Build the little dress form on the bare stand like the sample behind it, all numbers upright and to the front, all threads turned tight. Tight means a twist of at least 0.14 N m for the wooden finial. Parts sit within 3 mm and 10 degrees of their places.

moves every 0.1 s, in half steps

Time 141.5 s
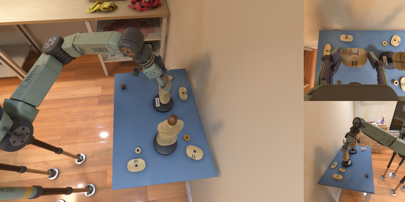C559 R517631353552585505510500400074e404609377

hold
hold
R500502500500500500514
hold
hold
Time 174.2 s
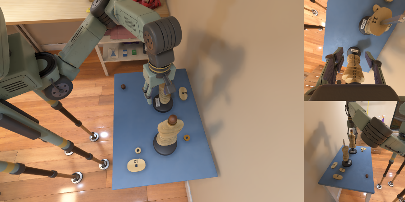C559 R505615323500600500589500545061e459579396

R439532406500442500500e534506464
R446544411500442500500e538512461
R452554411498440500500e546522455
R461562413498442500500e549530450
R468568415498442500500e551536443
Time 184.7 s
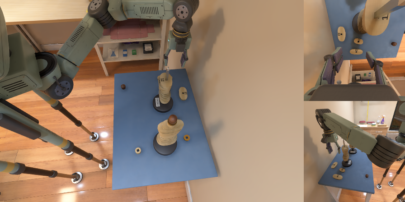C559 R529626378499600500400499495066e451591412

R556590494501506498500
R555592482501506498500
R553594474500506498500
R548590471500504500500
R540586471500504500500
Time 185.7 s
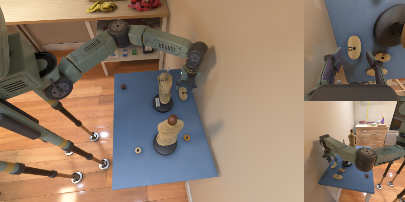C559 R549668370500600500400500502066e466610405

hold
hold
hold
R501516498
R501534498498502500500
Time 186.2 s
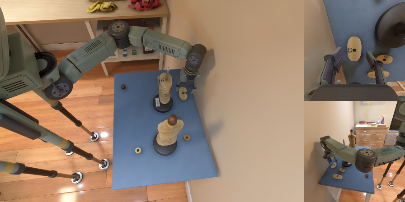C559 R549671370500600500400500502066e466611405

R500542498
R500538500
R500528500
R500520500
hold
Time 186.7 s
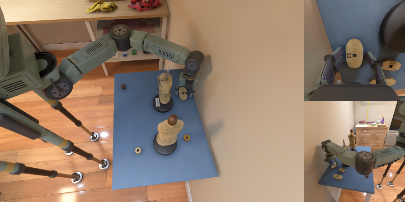C559 R549679370500600500400500503066e466615406

hold
R500500500
R500500500500500500474
hold
hold
hold
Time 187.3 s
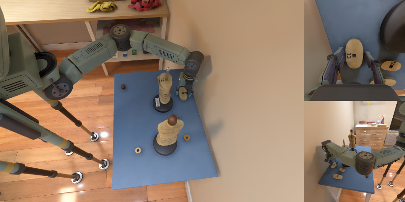C559 R549679370500600500400500503053e466615406

hold
hold
hold
R500500500500500500493
R500500500500500500504
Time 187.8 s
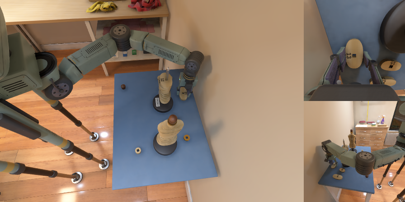C559 R549679370500600500400500503046e466615406

hold
hold
hold
hold
R498480500
R493458506500502500500
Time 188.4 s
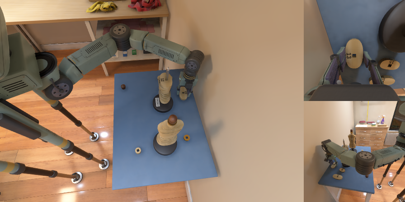C559 R549676370500600499400500503046e466615406

R485436514500512500500
R475426525500526500500
R465420534500544500500e464470528
R455416543500560502500
R452420545500570502500
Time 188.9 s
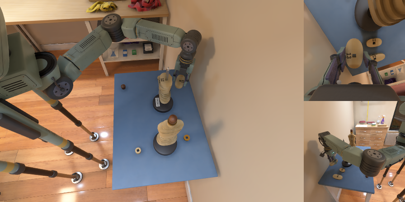C559 R542658377500600500405500532046e458606411

R450424546500576502500
R451430544499578502500
R453434541499580502500
R452436539500582500500
R451436535500582500500e451462517
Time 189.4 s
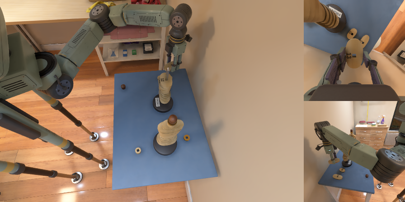C559 R528638389500600500456500590046e446600419

R454436530500582502500e455462511
R457436526500580502500
R459432517500582502500
R461428508500582502500e471468499
R467426492498582500500e479456491
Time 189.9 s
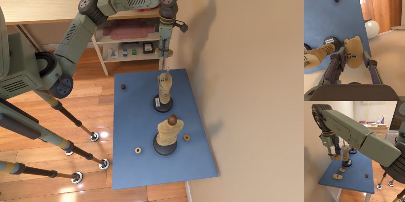C559 R516620393500600501528499596046e437591421

R473426476498580500500
R485430456500580500500
R493440442500578502500
R502448427500578502500
R509456415500576500500e542476462
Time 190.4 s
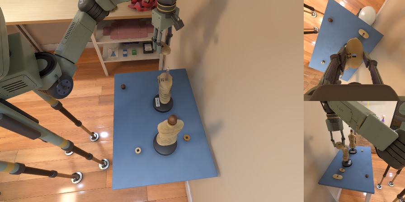C559 R514605381500600500581500559046e441584415

R514468410500570500500e543474458
R517478405500564500500e544480456
R517492415500550500500e544492462
R515498424498538500500e539496465
R513502445498520500500
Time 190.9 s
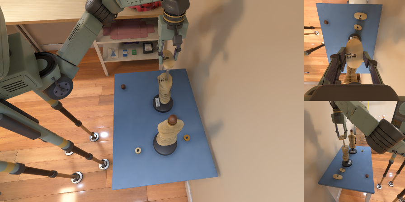C559 R518600357500600501600500509046e452580405

R508502461
R505502480
hold
hold
hold
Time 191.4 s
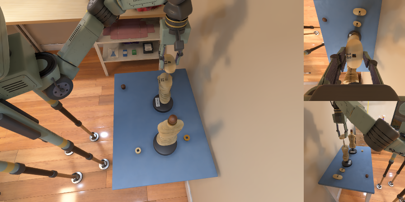C559 R519600353500600500600500508046e454580402

R498510500
R498520500
R500524502
R500520502
R500518500
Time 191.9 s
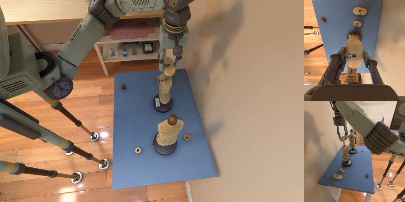C559 R518605354500600500600500508046e454582404

R500518500
R500518500
R500520500
R500522500
R500528500
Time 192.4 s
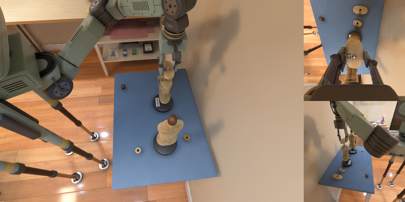C559 R518610353500600500600500509046e454584405

R500538500
R500548500
R500550500
R500544500
R500532500
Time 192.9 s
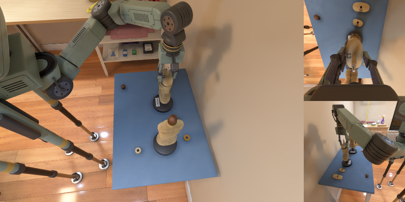C559 R519622353500600500600500509046e454590409

R498520500
R500510500
hold
R500500500
hold
R500500500500500500514
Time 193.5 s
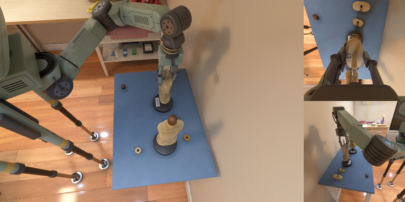C559 R518624354500600500600500509046e454591410

hold
hold
hold
R500498498
R499486490
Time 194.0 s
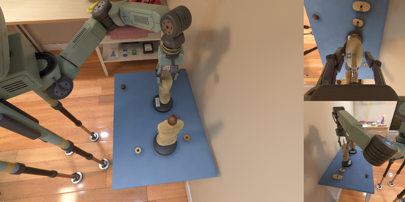C559 R518624353500600500600500509060e454591410

R498474484
R491462498
R483462523500502498500
R480484559
R480516584500504500540
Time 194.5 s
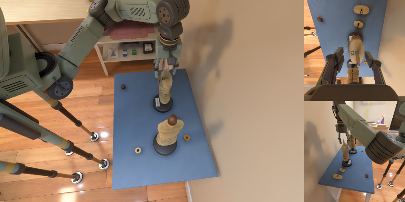C559 R516617357501600500600499507060e450588411

R490540596500504502540e442512546
R497554594500504502540e446512539
R506562589500502500540
R515570581500504500537
R522580577500504500500e481530521
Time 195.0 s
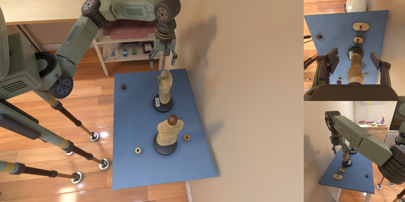C559 R516631381500600500600500504092e439596421

R524584568500504500500e481516515
R524588560502504500500
R523590550502504500500
R521592540
R519592532500502498500
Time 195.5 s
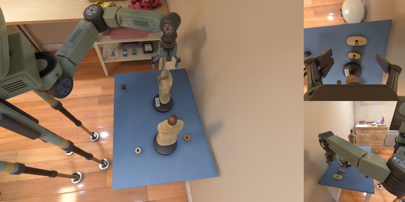C559 R521652395500600500600500501112e437604425

R511580520
R507566511500502500500
R503548505
R502532501
R500516500
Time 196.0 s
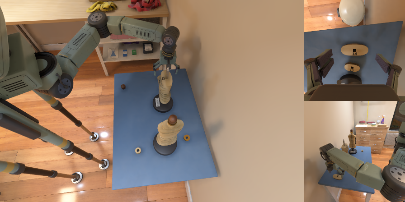C559 R524670399500600500600500500112e438612426

hold
hold
hold
R500516500
R500534500502500500500
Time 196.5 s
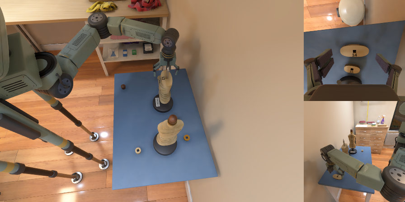C559 R524673399500600500600500500112e437613426

R500542500
R502536500
R500528500
R500520500
hold
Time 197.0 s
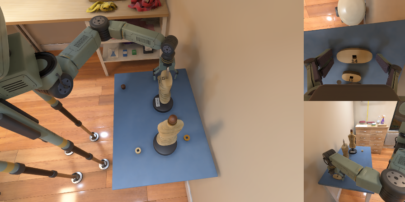C559 R524681399500600501600500500112e438617427

R500502500
R500500500500500498475
hold
hold
hold
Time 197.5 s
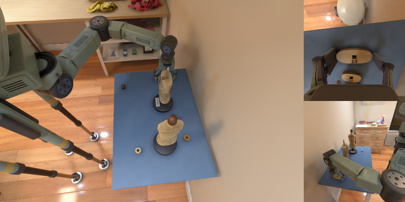C559 R524681399501600500600499499093e437617427

hold
hold
hold
hold
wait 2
R500480500
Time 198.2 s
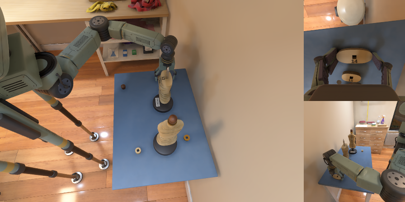C559 R524681399501600500600499500092e437617427

R498458500
R493432498500506500500
R488416493500516502500
R481398489500528502500
R471390483500538500500
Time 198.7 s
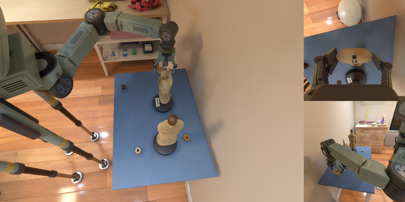C559 R521659397501600501599499485092e436608426

R459390478498546500500
R451390471499554502500
R446398466500556502500
R442402461500558502500
R439406456499560502500e469450493
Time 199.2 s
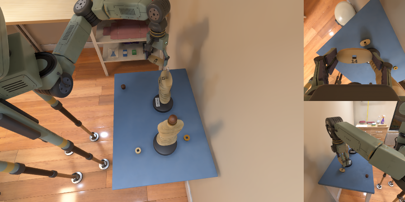C559 R509635390501600501583499445092e428597426

R439406450499562502500e472446489
R451406445499562502500e490454484
R466406439499560502500
R497410431499558502500
R528420423500556500500
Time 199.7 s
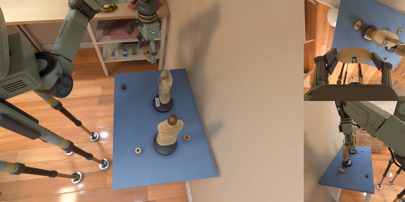C559 R499608373500600500538500407092e429585421

R558444419500548500500
R573468421500540500500
R572488434500532500500
R563498447500524498500
R546502463
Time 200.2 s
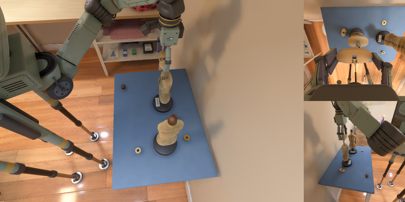C559 R515602356500600500508500400092e450581406

R533504475500502498500
R517504487
hold
R500500500
hold
R502502500
